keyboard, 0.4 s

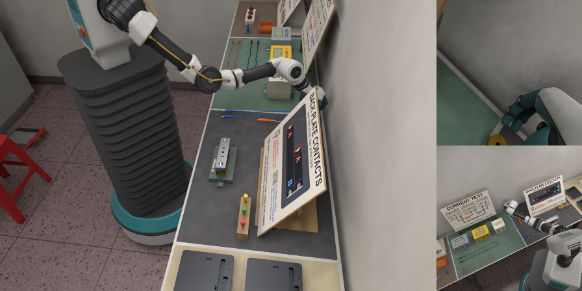R 337 836 1026, 0 100 0, 100 0 3, 43, tips 15 17 124, 24 76 126, 6 76 125, -10 40 66, -22 39 60. Base. Camera 877, -4 71 70, 100 5 0

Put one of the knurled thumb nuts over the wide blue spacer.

> d1 f24 s1
